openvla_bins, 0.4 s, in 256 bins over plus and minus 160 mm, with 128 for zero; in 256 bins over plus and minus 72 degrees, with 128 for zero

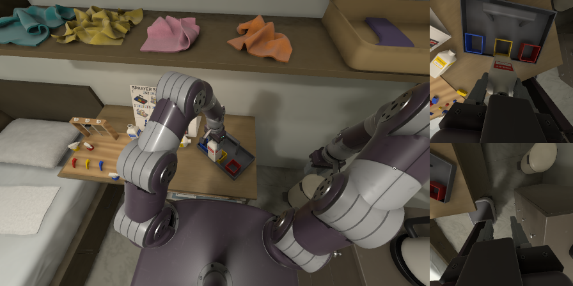R 401 114 668, -1 55 84, 99 9 -5, 40. L 0 4 810, 0 55 84, 69 61 -39, 55. Base. Camera 903, 0 -55 -84

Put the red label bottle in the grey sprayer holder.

129 128 128 128 128 128 108 193 146 107 128 127 127 122 128 128 128
